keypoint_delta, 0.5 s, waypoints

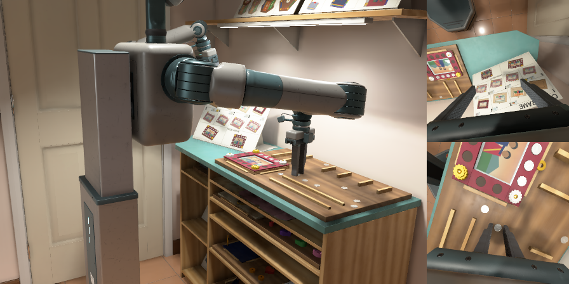R 331 493 1476, 0 100 0, 71 0 70, 30. L 3 210 1918, 26 95 14, -49 0 87, 128. Base. Camera 524, 0 25 97, 100 -2 0

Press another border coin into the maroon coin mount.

R500503500503501503497500497 L500500500 B500500500
